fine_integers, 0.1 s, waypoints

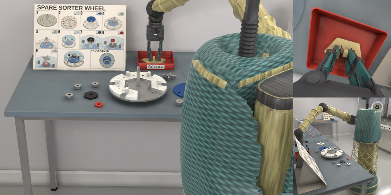R 939 -409 34, -1 0 -100, 60 80 -1, 30. Base. Camera -723 932 958, 69 -54 -47, -61 -79 2
93858,-40942,3446,-9881,-29767,89,3007,0,0,0

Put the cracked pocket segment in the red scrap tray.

93858,-40942,6446,-9829,-29756,34,3015,-9,4,-3
